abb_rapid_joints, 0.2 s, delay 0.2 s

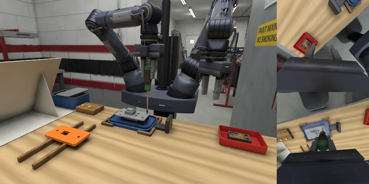R joints -8 49 60 85 -50 90 -97, 401 57 1088, 2 0 -100, 14 99 0, 29. L joints -24 6 -31 113 -19 60 -48, 366 291 1032, 0 0 -100, -77 -64 0, 52. Torso joints 539. Base. Camera 982 274 1198, -88 -39 -28, -41 91 1
T_ROB_R: MoveAbsJ [-8.2,48.9,59.5,85.4,-50.2,90.0,-97.4], vmax, fine, tool0;
T_ROB_R: g_MoveTo 28.8;
T_ROB_L: MoveAbsJ [-24.1,6.2,-31.3,113.4,-19.3,59.9,-47.6], vmax, fine, tool0;
T_ROB_L: g_MoveTo 51.9;
Set_torso [539.4];
Set_base [0.0,0.0,0.0];

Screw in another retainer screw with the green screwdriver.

T_ROB_R: MoveAbsJ [-13.4,44.6,48.6,84.5,-42.8,86.2,-48.2], vmax, fine, tool0;
T_ROB_R: g_MoveTo 0.0;
T_ROB_L: MoveAbsJ [-24.1,6.1,-31.2,113.2,-19.2,60.2,-47.6], vmax, fine, tool0;
Set_torso [538.2];
Set_base [-0.1,0.0,0.0];
